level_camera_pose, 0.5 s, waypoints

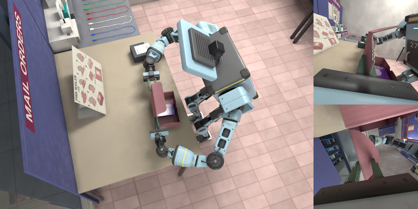R 19 1513 819, 16 0 -99, 99 1 16, 30. L 40 1521 608, -17 -1 99, 99 0 17, 3. Base. Camera 1682, 2 91 42, 100 -3 0
R505878455516500401599501516030 L510880402483499599599500517003 B500500500

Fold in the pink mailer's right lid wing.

R503878451516500401599501516000 L510880402483500599599499517000
